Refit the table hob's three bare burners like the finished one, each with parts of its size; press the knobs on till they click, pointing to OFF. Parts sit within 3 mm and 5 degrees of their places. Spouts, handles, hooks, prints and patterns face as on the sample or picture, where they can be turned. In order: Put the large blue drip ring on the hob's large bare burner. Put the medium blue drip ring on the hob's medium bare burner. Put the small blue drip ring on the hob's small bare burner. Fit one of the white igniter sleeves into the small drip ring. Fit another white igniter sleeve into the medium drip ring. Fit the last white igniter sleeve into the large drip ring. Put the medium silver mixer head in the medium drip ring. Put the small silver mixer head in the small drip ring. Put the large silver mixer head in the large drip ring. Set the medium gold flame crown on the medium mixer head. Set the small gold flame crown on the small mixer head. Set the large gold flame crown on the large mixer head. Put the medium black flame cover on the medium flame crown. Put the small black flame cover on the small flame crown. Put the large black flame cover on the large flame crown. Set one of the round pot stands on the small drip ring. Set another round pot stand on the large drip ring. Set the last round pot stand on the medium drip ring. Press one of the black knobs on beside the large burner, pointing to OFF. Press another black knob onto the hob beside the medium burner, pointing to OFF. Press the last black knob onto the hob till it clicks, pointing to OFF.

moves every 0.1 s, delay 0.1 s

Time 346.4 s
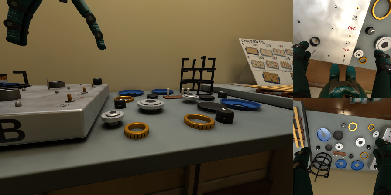C512 R542439309500600500407500464126t500425646i512574647m488574647e599406268 L454481316501600501593499537126t500575645i512426647m488426647e399434266 E479513

hold
R500498500e499496497 L500497500
R500491499e497487491 L500491500e500500502
R500483498501500500500e495477486 L500483499501500500500e500497502
R500477498e495472484 L500477499e502489500
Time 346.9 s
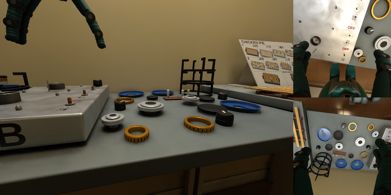C512 R542438309500600501407500464126t500425646i512574647m488574647e598406266 L454480315501600501593499537126t500575645i512426647m488426647e400436266 E479513

R501473498e495471487 L501471499e504483499
R501473499501500501500e497473492 L501472500501500501500e505481498
R500477499e499475494 L500476500e504481497
R500479499e500476496 L500479499e504481496
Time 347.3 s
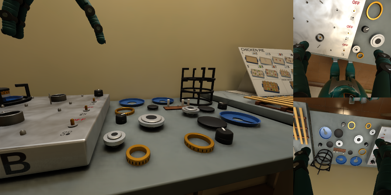C512 R543437307499600502407500464126t500425646i512574647m488574647e597404259 L455478314500600503593499537126t500575645i512426647m488426647e401439264 E479513

R500478499e499475496 L500478499e505479495
R501478499e500475496 L500478500e505478494
R501479499e500475496 L501479500e506479493
R500481500e500475496 L501480499e507479492
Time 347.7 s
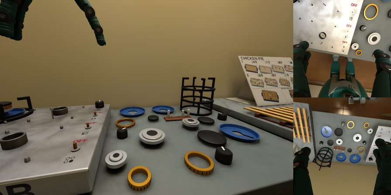C512 R544438305499600502407500464126t500425646i512574647m488574647e597405256 L456479312500600503593499537126t500575645i512426647m488426647e404442261 E479513

R499481501e499476498 L500481500e508479491
R499484502e498478500 L499486501e509482490
R499491504499500500500e497480500 L499494502499500499500e510487490
R498499506498500499500e496488503 L499502502498500499500e508497495
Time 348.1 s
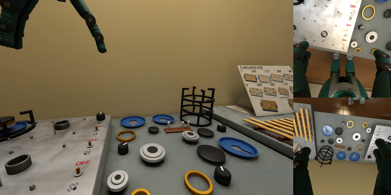C512 R544443304499600502407500464126t500425646i512574647m488574647e597407254 L456484311500600502593499537126t500575645i512426647m488426647e408445256 E479513

R498504504 L499506502
R499504503
hold
hold
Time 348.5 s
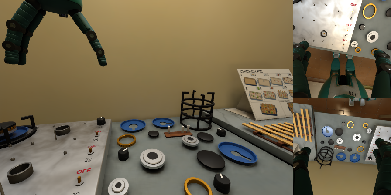C512 R544447306500600500407500464126t500425646i512574647m488574647e596407255 L456490312501600500593499537126t500575645i512426647m488426647e410449254 E479513

hold
E512502
E536507
E569514
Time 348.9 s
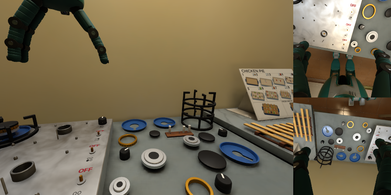C513 R546447305500600500406500467126t500425646i512574647m488574647e596407253 L458489313501600501594499534126t500575645i512426647m488426647e411448257 E480513

E602521
E627526
E643529
E646529
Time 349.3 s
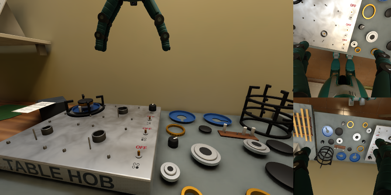C518 R574445277500600500400500509126t500425646i512574647m488574647e599405209 L498487322501600500600499492126t500575645i512426647m488426647e432446291 E505518

E637528
E617523
E586517
E551510
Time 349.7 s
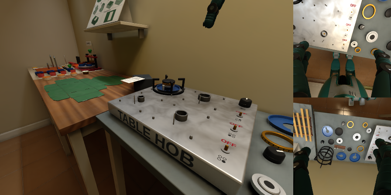C524 R590442228500600500422500562126t500425646i512574647m488574647e573402158 L550484307501600500579499439126t500575645i512426647m488426647e478443317 E538525

hold
hold
hold
hold
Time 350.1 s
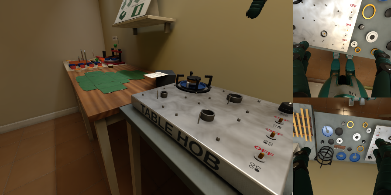C526 R590441217500600500430500571126t500425646i512574647m488574647e564401149 L560483300501600500571499430126t500575645i512426647m488426647e489442319 E545526

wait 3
Lt500505497i500495497m500495497
Lt500515491i500485492m500485492
Lt500522484i500477486m500477486
Lt500522483i500477485m500477485
Lt500514488
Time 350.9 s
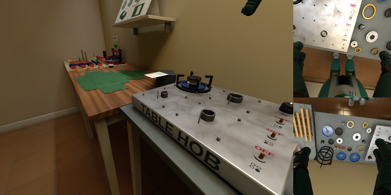C526 R590441217500600500430500571126t500425646i512574647m488574647e564401149 L560483300501600500571499429126t500588637i512413640m488413640e489442319 E545526

hold
hold
hold
R500504496 L497504507500487500500t500495504i500505503m500505503
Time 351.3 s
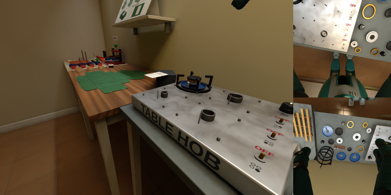C526 R590441217500600500430500571126t500425646i512574647m488574647e564401149 L560483300501600500571499429126t500602626i512398629m488398629e489442319 E545526

R501509492e509509489 L494509515500474500500t500488510i500513508m500513508
R503514487e515515483 L492512521500467500500t500488510
R505518482e515518479 L491513522500465500500t500488509i500511507m500511507
R504520480 L491514523500464500500t500488509i500510507m500510507
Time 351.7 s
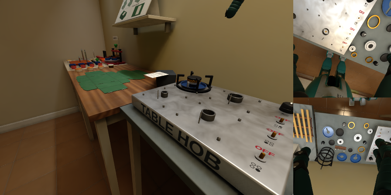C526 R590445214500600500430500571126t500425646i512574647m488574647e567405145 L558487306501600500589499455126t500593634i512408636m488408636e486444322 E545526

R504522479 L490516523500464500500t500489508i500512508m500512508
R504522479 L490515524500464500500t500498501i500504502m500504502
R504523479e511522477 L490516524500464500500t500486505i500513505m500513505
R505523479e512525478 L490517524500463501500t500497501i500504502m500504502
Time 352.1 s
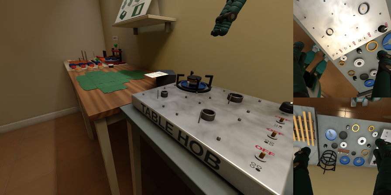C526 R592454205500600500430500571126t500425646i512574647m488574647e573413135 L554493316501600500600499508126t500581642i512419643m488419643e480446326 E545526

R505523478 L491516523500463500500t500485506i500513505m500513505
R505523478 L491518523500464500500t500503500i500498500m500498500
R504522479 L491517523501464500500t500504499
R504522479 L491517523500464501500
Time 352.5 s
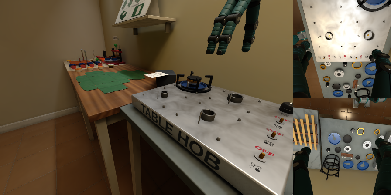C526 R594464196500600500430500571126t500425646i512574647m488574647e579427125 L549501326501600500581500559126t500571646i512429647m488429647e475449329 E545526

R505523479e523558492 L490517522500464501500
R505522480e511546491 L491517521501465500500
R504521480500500500500e497529486 L491517521501466500500
R503521480e490520482 L491518520500466500500
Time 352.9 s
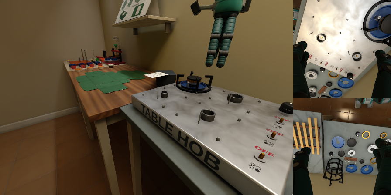C526 R596474187500600501430499571126t500425646i512574647m488574647e588451121 L545508336500600500539500592126t500578644i512423645m488423645e471452331 E545526

R504521479e488519481 L492518520500465500500
R505522480e487519481 L493520517500464500500
R504521481e488517485 L495520513501464500500
R503517485e490514488 L496520509501464500500
